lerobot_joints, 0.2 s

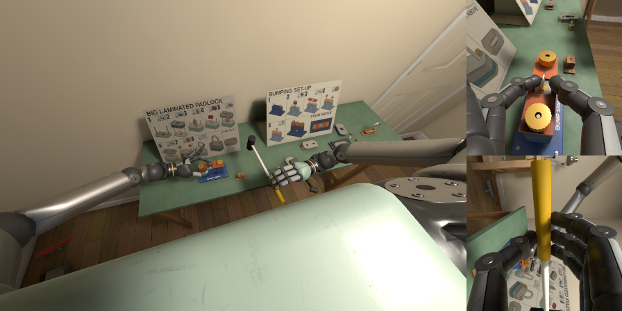R joints 39 81 -91 104 -20 66 18, 289 -235 1032, -11 99 -9, -4 9 100, 12, tips 0 -16 145, 23 15 146, 0 14 146, -23 13 146. L joints 51 44 -94 91 -10 27 131, 481 -6 956, 7 -94 -34, -100 -5 -4, 8, tips 0 15 144, 23 -97 134, 0 -11 145, -23 -101 131. Torso joints 889. Base. Head -16 58. Camera 120 -21 1600, 50 -15 -85, -28 -96 0
{"right_j1.pos": 38.7, "right_j2.pos": 81.0, "right_j3.pos": -90.6, "right_j4.pos": 103.8, "right_j5.pos": -19.7, "right_j6.pos": 65.5, "right_j7.pos": 17.7, "right_grip.pos": 9, "right_thumb_x.pos": 0.0, "right_thumb_y.pos": -15.9, "right_thumb_z.pos": 144.6, "right_index_x.pos": 23.0, "right_index_y.pos": 14.8, "right_index_z.pos": 146.4, "right_middle_x.pos": 0.0, "right_middle_y.pos": 13.6, "right_middle_z.pos": 146.0, "right_ring_x.pos": -23.0, "right_ring_y.pos": 12.7, "right_ring_z.pos": 146.4, "left_j1.pos": 51.0, "left_j2.pos": 43.7, "left_j3.pos": -93.7, "left_j4.pos": 90.9, "left_j5.pos": -10.4, "left_j6.pos": 26.5, "left_j7.pos": 130.7, "left_grip.pos": 7, "left_thumb_x.pos": 0.0, "left_thumb_y.pos": 14.9, "left_thumb_z.pos": 143.5, "left_index_x.pos": 23.0, "left_index_y.pos": -97.3, "left_index_z.pos": 133.8, "left_middle_x.pos": 0.0, "left_middle_y.pos": -11.3, "left_middle_z.pos": 144.7, "left_ring_x.pos": -23.0, "left_ring_y.pos": -100.7, "left_ring_z.pos": 130.9, "t1.pos": 888.5, "forward.pos": 0.0, "left.pos": 0.0, "turn_left.pos": 0.0, "pan.pos": -16.4, "tilt.pos": 58.5}

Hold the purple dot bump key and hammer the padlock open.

{"right_j1.pos": 38.7, "right_j2.pos": 81.1, "right_j3.pos": -90.6, "right_j4.pos": 103.9, "right_j5.pos": -19.6, "right_j6.pos": 65.5, "right_j7.pos": 17.5, "right_grip.pos": 0, "right_thumb_x.pos": 0.0, "right_thumb_y.pos": 5.4, "right_thumb_z.pos": 134.4, "right_index_x.pos": 23.0, "right_index_y.pos": 2.3, "right_index_z.pos": 142.0, "right_middle_x.pos": 0.0, "right_middle_y.pos": 0.5, "right_middle_z.pos": 140.4, "right_ring_x.pos": -23.0, "right_ring_y.pos": 2.8, "right_ring_z.pos": 142.4, "left_j1.pos": 51.0, "left_j2.pos": 43.7, "left_j3.pos": -93.7, "left_j4.pos": 90.9, "left_j5.pos": -10.5, "left_j6.pos": 26.5, "left_j7.pos": 130.7, "left_grip.pos": 0, "left_thumb_x.pos": 0.0, "left_thumb_y.pos": 11.8, "left_thumb_z.pos": 142.9, "left_index_x.pos": 23.0, "left_index_y.pos": -100.7, "left_index_z.pos": 130.9, "left_middle_x.pos": 0.0, "left_middle_y.pos": -7.0, "left_middle_z.pos": 143.0, "left_ring_x.pos": -23.0, "left_ring_y.pos": -100.2, "left_ring_z.pos": 130.6, "t1.pos": 888.6, "forward.pos": 0.0, "left.pos": 0.0, "turn_left.pos": 0.0, "pan.pos": -16.2, "tilt.pos": 58.4}
